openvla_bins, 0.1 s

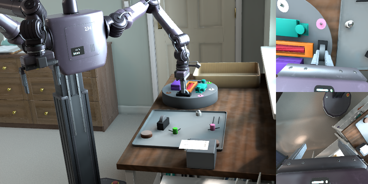R -350 -23 1308, 9 94 33, 81 -27 53, 110. L 258 -10 2010, 9 94 33, -38 34 -86, 17. Base. Camera 778, -9 -94 -33

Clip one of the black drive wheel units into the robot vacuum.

128 128 128 128 128 128 255 129 127 128 128 128 128 0 128 128 128
